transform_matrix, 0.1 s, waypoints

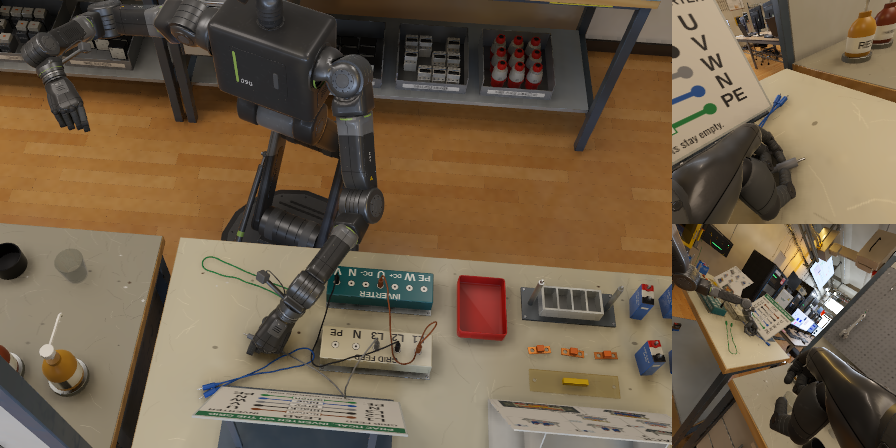R 358 -354 252, 24 35 -91, 52 74 42, 10, tips 18 29 106, 17 65 108, 6 43 74, -10 40 66, -22 39 60. L 599 235 -5, 1 -42 -91, -100 -1 -1, 0, tips 18 -35 105, 19 -57 107, 6 -43 66, -10 -40 58, -21 -41 53. Base. Camera 1183 707 1716, -48 -21 -85, -42 91 1
right matrix: -0.819 0.521 0.240 0.358 0.574 0.741 0.350 -0.354 0.004 0.424 -0.906 0.252; gripper: 0.010; thumb: 0.018 0.029 0.106; index: 0.017 0.065 0.108; middle: 0.006 0.043 0.074; ring: -0.010 0.040 0.066; little: -0.022 0.039 0.060
left matrix: 0.009 -1.000 0.010 0.599 -0.907 -0.012 -0.421 0.235 0.421 -0.005 -0.907 -0.005; gripper: 0.000; thumb: 0.018 -0.035 0.105; index: 0.019 -0.057 0.107; middle: 0.006 -0.043 0.066; ring: -0.010 -0.040 0.058; little: -0.021 -0.041 0.053
base: 0.000 0.000 0.000

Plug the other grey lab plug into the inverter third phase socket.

right matrix: -0.819 0.521 0.240 0.357 0.574 0.741 0.348 -0.354 0.003 0.423 -0.906 0.252; gripper: 0.011; thumb: 0.017 0.029 0.106; index: 0.018 0.065 0.107
left matrix: 0.011 -1.000 0.007 0.598 -0.907 -0.013 -0.420 0.234 0.420 -0.002 -0.907 0.000; thumb: 0.019 -0.051 0.097; index: 0.022 -0.042 0.098; middle: 0.006 -0.043 0.065; ring: -0.010 -0.041 0.057; little: -0.021 -0.041 0.052
base: 0.000 0.000 -0.001
